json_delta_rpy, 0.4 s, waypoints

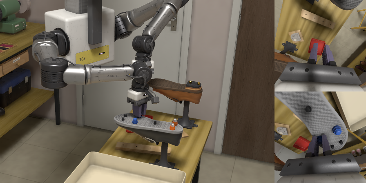R 553 -150 222, 0 0 -100, -1 -100 0, 15. L 442 -21 271, 18 -19 -96, -71 -70 0, 18. Base. Camera 1586 -1257 1004, -63 66 -42, 72 70 3

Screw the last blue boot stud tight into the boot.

{"right": {"position": {"x": -0.6, "y": 0.9, "z": 0.1}, "rotation": {"roll": 0.4, "pitch": -0.2, "yaw": -51.8}, "grip": 0.00}, "left": {"position": {"x": -0.3, "y": 0.4, "z": -0.6}, "rotation": {"roll": 0.1, "pitch": 0.0, "yaw": 0.0}}, "base": {"forward": 0.2, "left": 0.1, "turn_left": 0.0}}
